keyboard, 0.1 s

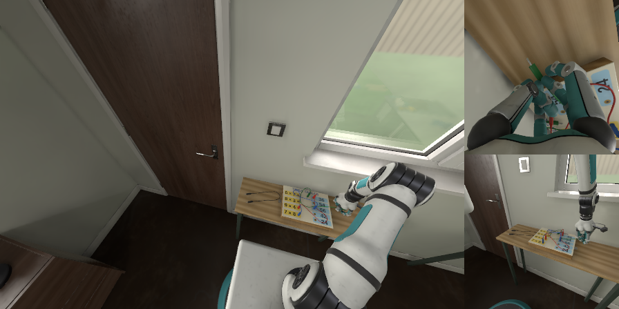R 673 939 400, 16 99 4, -97 15 18, 12, tips 0 27 100, 23 -7 147, 8 1 141, -7 0 141, -23 -8 147. Base. Camera 1017, 0 74 67, 100 0 0

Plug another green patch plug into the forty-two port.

> a11 r16 s10 e1 j3 z2
